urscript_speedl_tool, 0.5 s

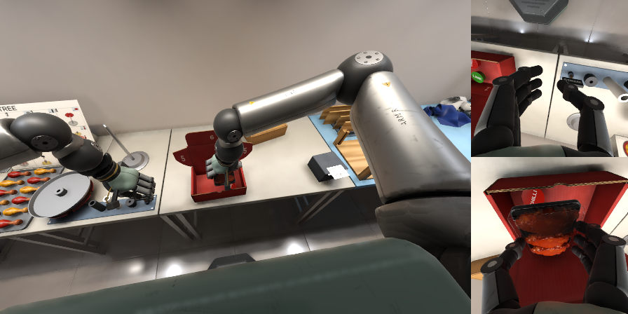R -50 532 352, -14 94 32, -98 -8 -20, 81, tips 0 -50 146, 23 48 147, 0 48 147, -23 46 147. L -323 517 238, 16 99 3, -97 16 -18, 24, tips 0 22 145, 23 -20 147, 0 -20 147, -23 -20 147. Base. Head -9 52. Camera 667, 0 79 62, 100 0 0

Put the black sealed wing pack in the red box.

speedl(in_tool([0.031, 0.103, 0.112, 0.01, 0.01, 0.02]), a=5) # right
rq_move(122) # right
set_thumb([0.000, 0.000, 0.000]) # right
set_index([0.000, 0.000, 0.000]) # right
set_middle([0.000, 0.000, 0.000]) # right
set_ring([0.000, 0.000, 0.000]) # right
speedl(in_tool([0.000, 0.000, 0.000, 0.00, 0.00, 0.00]), a=5) # left
rq_move(206) # left
set_thumb([0.000, 0.000, 0.000]) # left
set_index([0.000, 0.000, 0.000]) # left
set_middle([0.000, 0.000, 0.000]) # left
set_ring([0.000, 0.000, 0.000]) # left
set_base([0.000, 0.000, 0.000])
set_head([0.00, 0.00])
